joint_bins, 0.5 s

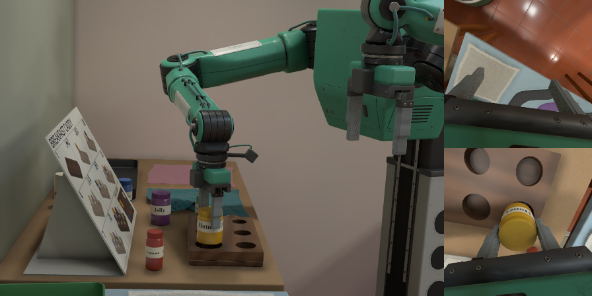R joints 77 12 -99 93 77 -79 83, 521 49 94, -1 0 -100, 0 100 0, 56. L joints 130 87 -116 111 97 -102 25, 448 515 356, 0 0 -100, 0 100 0, 110. Torso joints 706. Base. Camera 1140 1409 547, -42 -89 -19, -91 42 4

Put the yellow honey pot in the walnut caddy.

121 126 125 120 122 133 125 118 128 128 128 128 128 128 128 255 128 128 128 128
